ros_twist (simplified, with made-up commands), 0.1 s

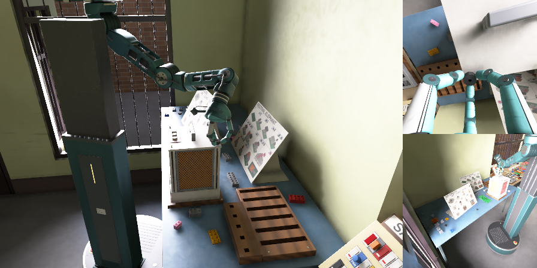R -64 -523 1060, 0 0 -100, 94 -34 0, 27, tips 0 -22 152, 19 11 152, -18 11 151. Base. Camera -1011 -713 1565, 86 23 -44, 26 -97 -1

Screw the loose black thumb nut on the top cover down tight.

twist: {linear: {x: 0.001, y: 0.002, z: -0.004}, angular: {x: 0.01, y: 0.01, z: 1.78}}
gripper: {position: 0.029}
thumb: {thumb_x: 0.000, thumb_y: 0.000, thumb_z: 0.000}
index: {index_x: 0.000, index_y: 0.000, index_z: 0.000}
middle: {middle_x: 0.000, middle_y: 0.000, middle_z: 0.000}
cmd_vel: {linear: {x: 0.000, y: 0.000}, angular: {z: 0.00}}
